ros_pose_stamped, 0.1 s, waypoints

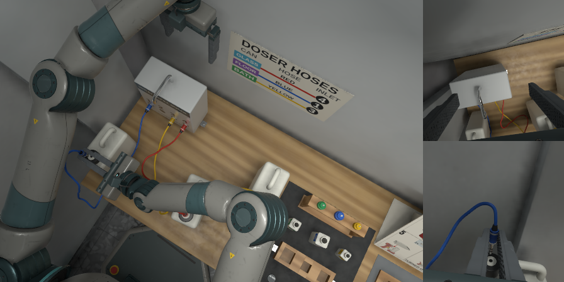R 354 360 1071, -7 96 -27, 100 8 0, 15. L 753 241 1263, 0 0 -100, 0 -100 0, 128. Camera 422 -56 2000, 20 13 -97, 57 -82 0
right_pose: {position: {x: 0.3541, y: 0.3599, z: 1.0710}, orientation: {x: -0.541, y: -0.585, z: -0.412, w: 0.442}}
right_gripper: {position: 0.0146}
left_pose: {position: {x: 0.7526, y: 0.2407, z: 1.2634}, orientation: {x: 1.000, y: 0.000, z: -0.001, w: 0.000}}
left_gripper: {position: 0.1280}

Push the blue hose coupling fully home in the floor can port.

right_pose: {position: {x: 0.3529, y: 0.3611, z: 1.0707}, orientation: {x: -0.541, y: -0.584, z: -0.414, w: 0.441}}
right_gripper: {position: 0.0000}
left_pose: {position: {x: 0.7532, y: 0.2410, z: 1.2629}, orientation: {x: 1.000, y: 0.001, z: -0.001, w: 0.000}}
